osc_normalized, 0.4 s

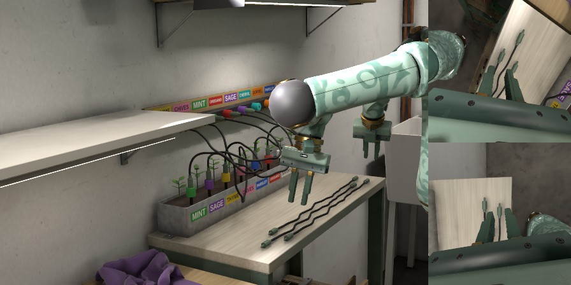R 381 -305 959, 15 -38 -91, -97 -22 -7, 21. L 376 226 959, 10 23 -97, 97 19 15, 21. Base. Camera -202 1384 1362, 57 -80 -20, -82 -57 -4

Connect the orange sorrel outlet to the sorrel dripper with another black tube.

[0.291, -0.063, -0.246, -0.087, 0.074, -0.277, 0.63, 0.318, 0.002, -0.240, 0.299, 0.216, -0.214, 0.63, 0.000, 0.000, 0.000]
